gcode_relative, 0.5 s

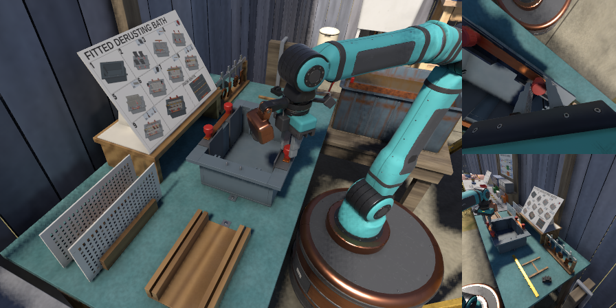R 317 352 159, 0 0 -100, -84 55 0, 27. Base. Camera 147 934 639, 39 -65 -65, -86 -52 0

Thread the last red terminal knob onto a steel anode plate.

G91 G1 X-0.6 Y0.1 Z0.8 A0.0 B-0.1 C-55.3 S0.0
